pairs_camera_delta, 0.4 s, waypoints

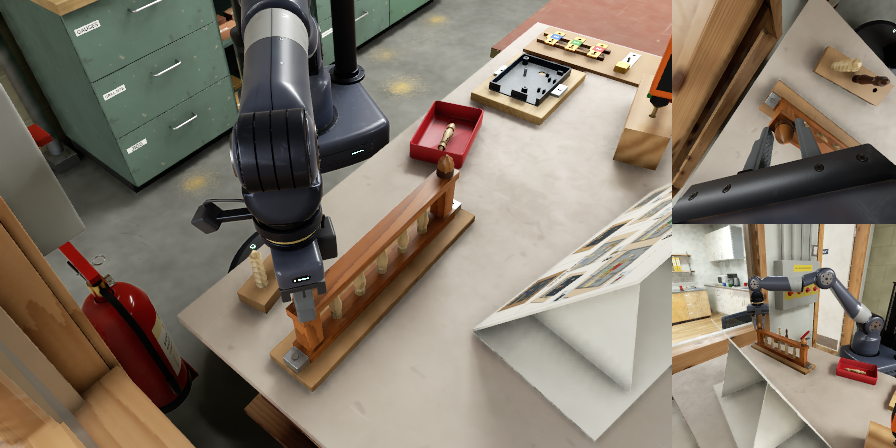R -40 88 642, 6 69 73, -22 -70 68, 33. Camera 1561, -7 -69 -72

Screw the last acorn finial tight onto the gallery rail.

position x=+0 y=-1 z=+0 rotation rx=-0.3 ry=-4.2 rz=-4.3 grip=-33
